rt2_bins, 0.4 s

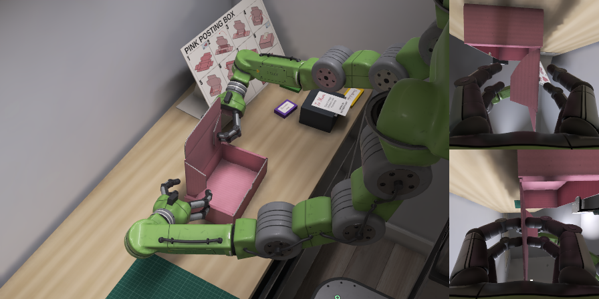R 592 -39 134, -9 90 -42, -99 -10 0, 2, tips 18 -9 129, 18 9 129, -18 11 130, -18 -10 130. L 548 166 138, 10 -90 -42, 99 11 0, 74, tips 18 46 147, 18 -45 146, -18 -44 146, -18 45 146. Base. Camera 24 890 1287, 34 -58 -74, -87 -50 0

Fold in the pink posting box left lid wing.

0 128 128 128 128 128 128 255 128 128 128 128 128 128 128 128 128 128 128 128 128 130 128 128 128 128 112 128 128 128 128 129 128 128 128 128 128 128 128 128 128 128
